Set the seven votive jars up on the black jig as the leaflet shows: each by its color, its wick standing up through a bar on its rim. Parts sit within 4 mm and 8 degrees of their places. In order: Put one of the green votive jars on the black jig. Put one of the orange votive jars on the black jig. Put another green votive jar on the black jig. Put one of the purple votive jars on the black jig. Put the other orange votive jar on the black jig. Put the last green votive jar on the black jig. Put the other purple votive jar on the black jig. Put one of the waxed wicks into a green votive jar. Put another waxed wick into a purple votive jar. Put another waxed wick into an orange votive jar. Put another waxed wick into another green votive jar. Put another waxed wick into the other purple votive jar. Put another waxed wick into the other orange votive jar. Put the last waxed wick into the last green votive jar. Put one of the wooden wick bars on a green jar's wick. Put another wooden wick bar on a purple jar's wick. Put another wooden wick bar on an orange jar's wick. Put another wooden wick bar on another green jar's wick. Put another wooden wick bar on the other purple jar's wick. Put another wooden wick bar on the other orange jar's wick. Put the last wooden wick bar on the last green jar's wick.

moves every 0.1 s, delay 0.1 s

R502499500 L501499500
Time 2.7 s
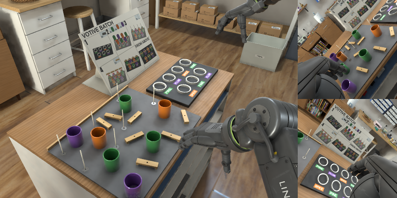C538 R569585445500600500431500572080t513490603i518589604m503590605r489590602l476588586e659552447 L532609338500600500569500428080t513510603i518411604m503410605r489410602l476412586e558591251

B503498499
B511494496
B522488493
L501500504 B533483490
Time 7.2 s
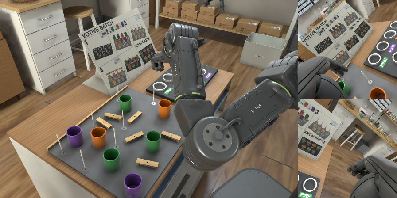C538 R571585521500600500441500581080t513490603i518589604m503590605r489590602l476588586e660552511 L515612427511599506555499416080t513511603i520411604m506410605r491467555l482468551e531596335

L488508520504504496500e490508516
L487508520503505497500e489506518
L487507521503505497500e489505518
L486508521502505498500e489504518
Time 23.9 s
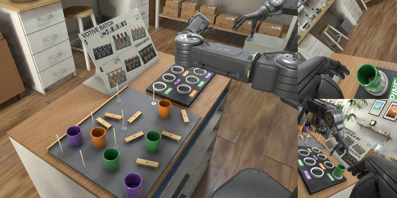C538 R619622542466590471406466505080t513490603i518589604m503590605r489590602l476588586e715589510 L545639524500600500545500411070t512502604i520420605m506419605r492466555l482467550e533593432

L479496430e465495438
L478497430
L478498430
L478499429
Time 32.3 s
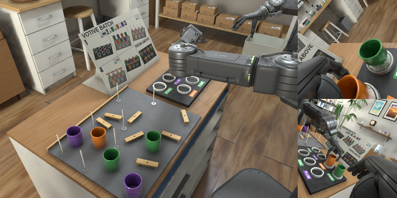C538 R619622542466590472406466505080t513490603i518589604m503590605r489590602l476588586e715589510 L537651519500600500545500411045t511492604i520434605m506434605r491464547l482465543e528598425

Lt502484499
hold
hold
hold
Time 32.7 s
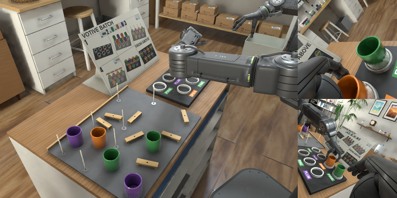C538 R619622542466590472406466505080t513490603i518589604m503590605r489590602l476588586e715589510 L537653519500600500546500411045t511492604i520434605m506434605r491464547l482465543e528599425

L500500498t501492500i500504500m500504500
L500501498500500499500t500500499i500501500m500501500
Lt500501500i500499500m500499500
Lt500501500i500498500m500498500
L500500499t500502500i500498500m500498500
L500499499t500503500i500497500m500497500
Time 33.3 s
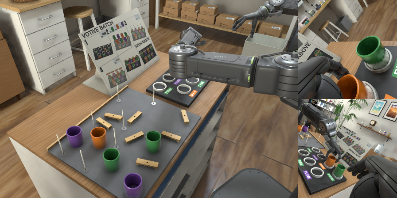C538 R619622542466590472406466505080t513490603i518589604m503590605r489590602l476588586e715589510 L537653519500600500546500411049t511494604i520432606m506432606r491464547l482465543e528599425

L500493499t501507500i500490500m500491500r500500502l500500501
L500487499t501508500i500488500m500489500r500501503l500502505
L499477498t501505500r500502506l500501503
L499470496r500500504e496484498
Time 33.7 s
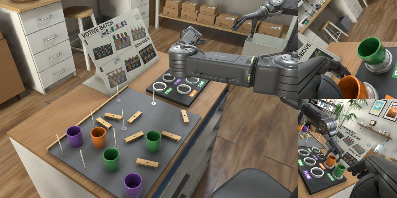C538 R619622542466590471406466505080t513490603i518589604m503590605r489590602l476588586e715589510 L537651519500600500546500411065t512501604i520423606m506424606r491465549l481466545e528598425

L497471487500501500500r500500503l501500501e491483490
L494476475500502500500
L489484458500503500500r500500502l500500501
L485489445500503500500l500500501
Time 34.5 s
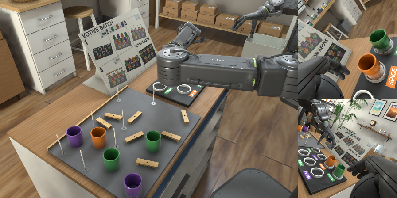C538 R619622542466590471406466505080t513490603i518589604m503590605r489590602l476588586e715589510 L531639497499600501541501409070t512503604i520419606m506420606r491465555l482467548e517592402

L483498429499504499500l500500501
L482499429499504499500
L482499429499504499500
L482500429499504500500
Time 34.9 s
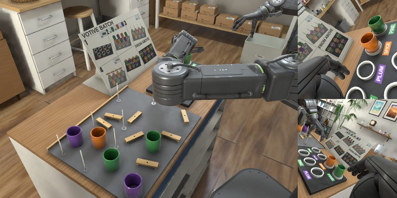C538 R619622542466590471406466505080t513490603i518589604m503590605r489590602l476588586e715589510 L525638473500600501537501407070t512503604i520419606m506420606r491466556l482467549e514590378

L482500429499505500500
L483500429499505500500
L483501429499504499500
L483501429499504499500
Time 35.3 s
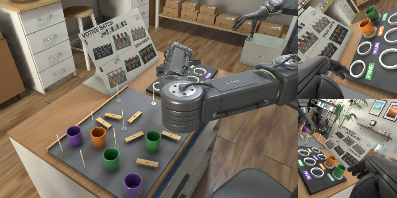C538 R619622542466590471406466505080t513490603i518589604m503590605r489590602l476588586e715589510 L519638450500600501532501405070t512503604i520419606m506420606r491466556l482467550e520588352

L482502429499504500500
L482502429499504500500
L482504429500504500500
L482504430500504500500e545493459
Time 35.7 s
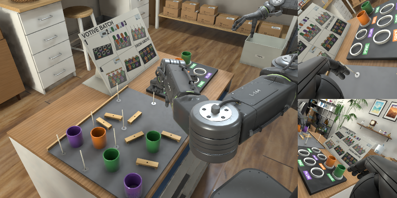C538 R619622542466590471406466505080t513490603i518589604m503590605r489590602l476588586e715589511 L513639426500600500527500404070t512503604i520419606m506420606r491466556l482467550e533585331

L483507432500504500500e543497465
L484509436499504500500
L487511447
L490511459499502500500
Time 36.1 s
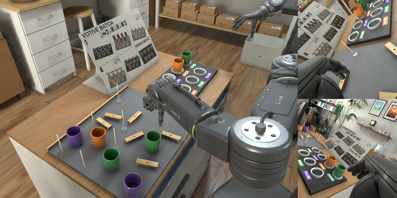C538 R619622542466590472406466505080t513490603i518589604m503590605r489590602l476588586e714589511 L506641404500600501523501403070t512503604i520419606m506420606r491466556l482467550e548583318

L494511474
L497510485500501500500
L499506493
hold
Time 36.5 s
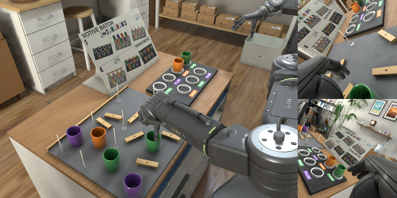C538 R619622542466590472406466505080t513490603i518589604m503590605r489590602l476588586e714589511 L504645393500600500521500402070t512503604i520419606m506420606r491466556l482467550e553583315

hold
L501500499
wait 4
L501499500
L501499501
hold
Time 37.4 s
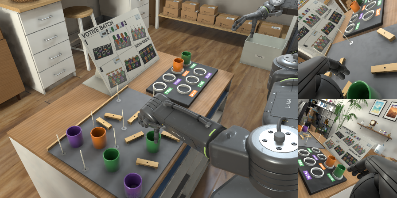C538 R619622542466590472406466505080t513490603i518589604m503590605r489590602l476588586e714589511 L503646392500600500520500402070t512503604i520419606m506420606r491466556l482467550e553583315

hold
hold
L501505499t500496500i500501500m499502500
L502511499t500494500i500504500m499504500
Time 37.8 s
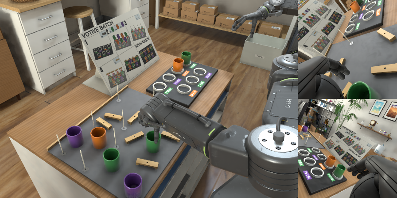C538 R619622542466590472406466505080t513490603i518589604m503590605r489590602l476588586e714589511 L504646393500600500520500402070t512502604i520419606m506420606r491466556l482467550e553583315

L502518499m500504500
L501521500t500495500i500503500m500505500
L501519500t500495500i500504500m500505500
L501514500t500495500m500505500
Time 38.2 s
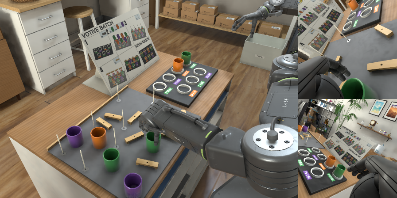C538 R619622542466590472406466505080t513490603i518589604m503590605r489590602l476588586e714589511 L504652393500600500520500402058t512496604i520424606m505425606r491466556l482467550e552584316

L501507499t500499500i500503500m500505500
Lt500501500i500503500m500505500
Li500504500m500505500
Lm500505500
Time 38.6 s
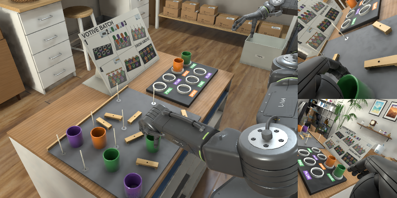C538 R619622542466590472406466505080t513490603i518589604m503590605r489590602l476588586e714589511 L504655393500600500520500402052t512494604i520428606m505432606r491466556l482467550e551584316

Li500504500m500500499
Li500504499
Li500504500m500499500
Li500505500
Li500505500
Lt500496500i500501500m500501500
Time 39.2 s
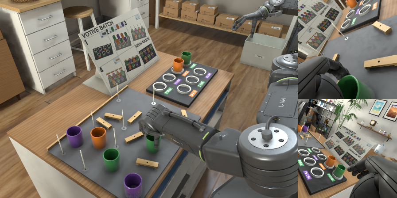C538 R619622542466590472406466505080t513490603i518589604m503590605r489590602l476588586e714589511 L504655393500600500520500402049t513495604i520434605m505432605r491466556l482467550e551584316

L500498499t501489500i499502499m500504499r500500499l501500499
L500494499t501483499i499505499m500507498r500500497l501500498
L500487500t501484499i499508499m500507498
L501479500t501484499i499510499m500508499l500500498
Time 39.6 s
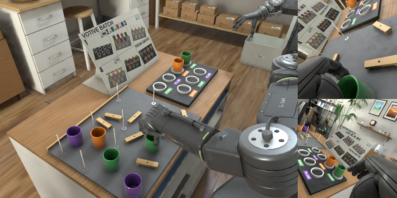C538 R619622542466590472406466505080t513490603i518589604m503590605r489590602l476588586e714589511 L504654393500600500520500402046t513492604i520434605m505434605r491466554l482467549e551584316

L503477504r500500498l500500498
L506480513r500500498e499500500
L511486527t500484498m500507498r500500498l500499498
L516491541
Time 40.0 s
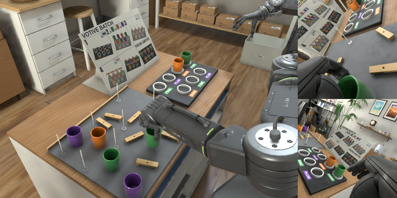C538 R619622542466590472406466505080t513490603i518589604m503590605r489590602l476588586e714589511 L504648394500600500521500402045t513493605i520435605m505434605r491467552l482467546e552583316

L521495552r500500498l500499498
L524496559500500500500
L526497562r500499498l500499498
L527497563
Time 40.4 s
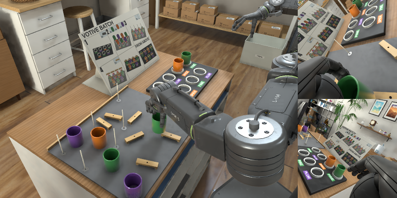C538 R619622542466590472406466505080t513490603i518589604m503590605r489590602l476588586e714589511 L510645410500600500521500402045t512493604i520436605m505434605r492467549l482465544e543583322

L528498563
L529498563
L530498563t502484498r500499499
L530498562
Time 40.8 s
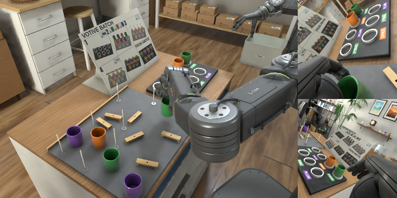C538 R619622542466590472406466505080t513490603i518589604m503590605r489590602l476588586e714589511 L519645431500600499520499402045t512493604i520436605m505434605r492466548l482465543e529585336

L530498562
L530498561
L531498561e478509571
L532499561e483506572
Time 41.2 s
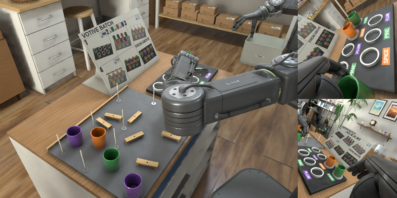C538 R619622542466590472406466505080t513490603i518589604m503590605r489590602l476588586e715589511 L529645452500600499521499402045t513493604i520435605m505434605r492465547l482465543e518590357

L532499561
L532500560
L532500558
L531501555
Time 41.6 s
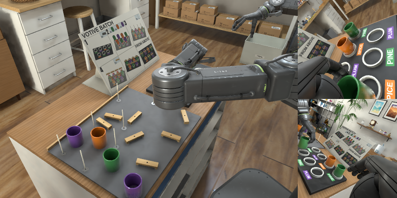C538 R619622542466590472406466505080t513490603i518589604m503590605r489590602l476588586e715589510 L540645473500600499521499402045t513493604i520435605m505434605r492465547l482465543e514592381

L528501548
L523502539t500484499r500499499
L517503528
L510504517e507500523
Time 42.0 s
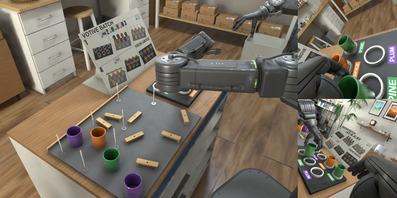C538 R619622542466590472406466505080t513490603i518589604m503590605r489590602l476588586e715589510 L550645490500600500521500402045t513493604i520435605m505434605r492465547l482465543e517595402

L505503509e504501512
Le502499506
hold
hold
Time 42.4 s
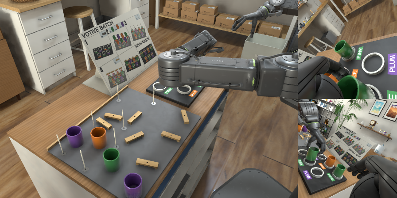C538 R619622542466590472406466505080t513490603i518589604m503590605r489590602l476588586e715589510 L553647495500600500521500402045t512493605i520436605m505435605r492464547l482465543e519595407

hold
hold
hold
L499499498
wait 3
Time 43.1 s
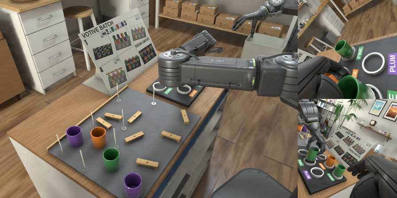C538 R619622542466590472406466505080t513490603i518589604m503590605r489590602l476588586e715589510 L553647495500600500521500402045t512493605i520436605m505435605r492464547l482465543e519595407

L501503499
L501507500
L501512500
L501513500
L501511499
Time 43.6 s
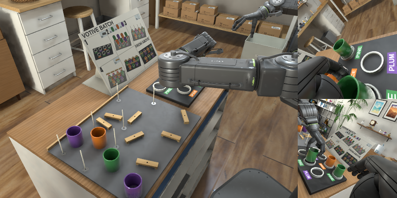C538 R619622542466590472406466505080t513490603i518589604m503590605r489590602l476588586e715589510 L553649496500600500521500402045t512493605i520436605m505435605r492464547l482465543e519596408

L500508499
L500504498
hold
hold
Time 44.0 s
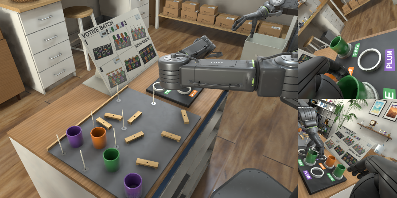C538 R619622542466590472406466505080t513490603i518589604m503590605r489590602l476588586e715589510 L553652496500600500521500402045t512493605i520436605m505435605r492464547l482465543e519598408

L500499499
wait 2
L500500499t501492500i500504500m500503500
Lt501500500i500501500m500501500
Lt500501500i500499500m500499500
Lt500501500i500498500m500498500
Lt500502500i500498500m500498500
L500499499t500502500i500497500m500497500
L500494499t500507500i500489500m500490500r500501503l500501503
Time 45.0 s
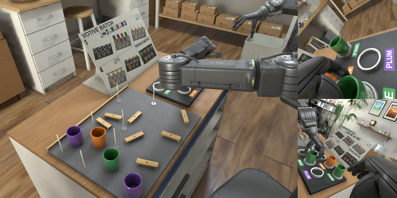C538 R619622542466590472406466505080t513490603i518589604m503590605r489590602l476588586e715589510 L553653496500600500521500402050t512496605i520433606m505432605r492464547l482465543e519598408

L500487499t500508500i500487500m500488500
L500477499t500505500r500502506l501502505
L498471497t500501500r500500504l500500503
L491471491500498500500r500500502l500500502
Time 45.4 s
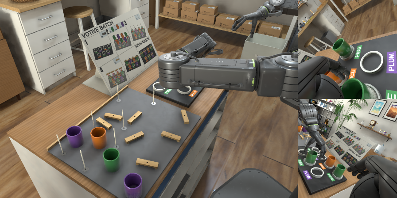C538 R619622542466590471406466505080t513490603i518589604m503590605r489590602l476588586e715589510 L553648496500600500521500402070t512503605i520420606m505420605r492466552l482467547e519597408

L481477483500496500500r500500502l500500501
L468483472500494500500r500501503l500500501e490487467
L458487463500492500500r500500502
L451491456500491500500r500500501l500500501
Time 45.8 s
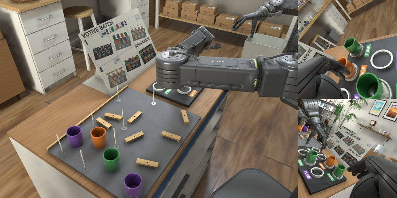C538 R619622542466590471406466505080t513490603i518589604m503590605r489590602l476588586e715589510 L546640490500600500525500403070t512503605i520420606m505420605r492466555l482466548e517593402

L448492454500490500500l501501501
L446495453500490500500l501501501
L446496453499489500500
L446497454499489500500
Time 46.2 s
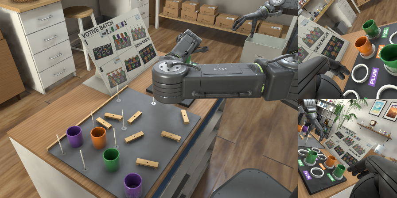C538 R619622542466590472406466505080t513490603i518589604m503590605r489590602l476588586e715589510 L528638475500600501536501407070t512503605i520420606m505420605r492466555l482467550e514590383

L446497454499489500500e506492452
L446497454500490501500
L446497453500490501500
L447498453500490500500
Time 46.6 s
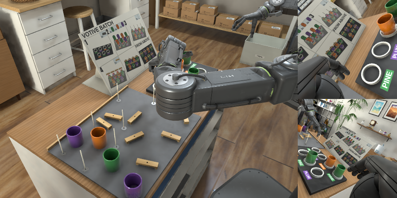C538 R619622542466590471406466505080t513490603i518589604m503590605r489590602l476588586e715589510 L510637460500600500547500412070t512503605i520420606m505420605r492466555l482467550e516588365

L446498453500489500500
L447499454500489500500
L447499454499489501500
L447499454499490501500
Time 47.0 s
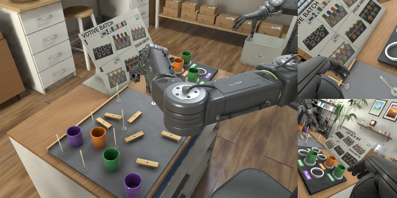C538 R619622542466590472406466505080t513490603i518589604m503590605r489590602l476588586e715589510 L491637444500600501558500418070t512503605i520420606m505420605r492466555l482467550e520588352

L447499453500490500500
L446500453500489500500
L447501454500489500500
L447501454500489501500
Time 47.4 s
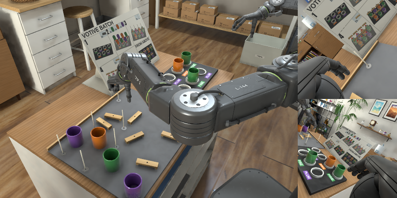C538 R619622542466590472406466505080t513490603i518589604m503590605r489590602l476588586e715589510 L473637429501600500567500426070t512503605i520420606m505420605r492466555l482467550e523587346

L447502454500489501500
L447503454500489501500
L447505454499490501500
L449507456499490501500
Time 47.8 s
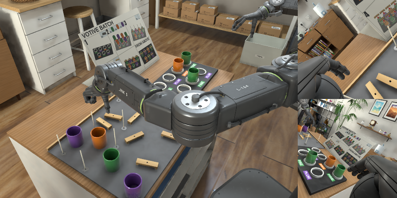C538 R619622542466590472406466505080t513490603i518589604m503590605r489590602l476588586e715589510 L454638414501600501576500435070t512503605i520420606m505420605r492466555l482467550e524587344

L452509459499491501500e491502516
L461512466500492501500e491501516
L470513474500494501500
L482513484500496501500
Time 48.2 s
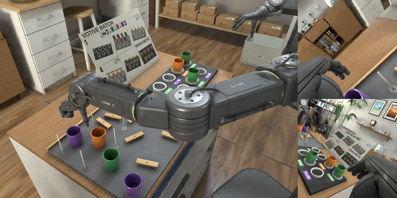C538 R619622542466590472406466505080t513490603i518589604m503590605r489590602l476588586e715589510 L439642401501600501582500443070t512503605i520420606m505420605r492466555l482467550e521588349

L490511491499497501500
L497507497
hold
L501500500500500501500
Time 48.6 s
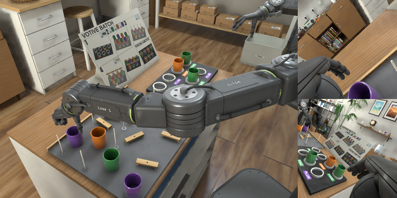C538 R619622542466590472406466505080t513490603i518589604m503590605r489590602l476588586e715589510 L435645398500600500584500446070t512503605i520420606m505420605r492466555l482467550e520589352

hold
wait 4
L502499501
hold
hold
